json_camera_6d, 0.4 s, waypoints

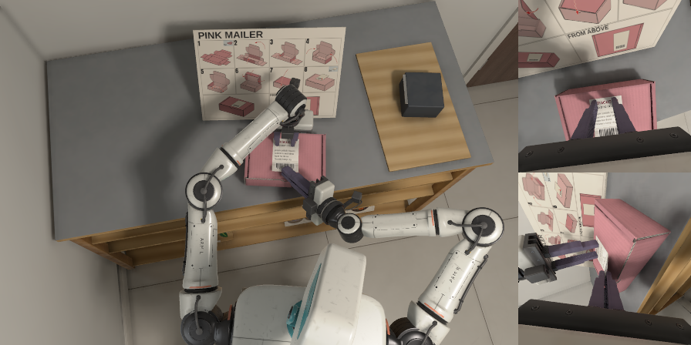R 79 -1 1353, -59 -55 60, -2 75 66, 3. L 76 -92 1394, 0 32 95, 100 4 -1, 34. Base. Camera 1373, 0 -32 -95
{"right": {"position": [0.079, -0.001, 1.353], "rotation": [0.811, -0.372, 0.453, -0.024, 0.751, 0.660], "gripper": 0.003}, "left": {"position": [0.076, -0.092, 1.394], "rotation": [0.045, -0.947, 0.318, 0.999, 0.043, -0.013], "gripper": 0.034}, "base": [0.000, 0.000, 0.000]}

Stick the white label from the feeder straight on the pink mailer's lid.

{"right": {"position": [0.082, 0.005, 1.350], "rotation": [0.810, -0.372, 0.453, -0.023, 0.752, 0.658], "gripper": 0.012}, "left": {"position": [0.076, -0.089, 1.402], "rotation": [0.045, -0.945, 0.323, 0.999, 0.045, -0.008], "gripper": 0.034}, "base": [0.000, 0.000, 0.000]}
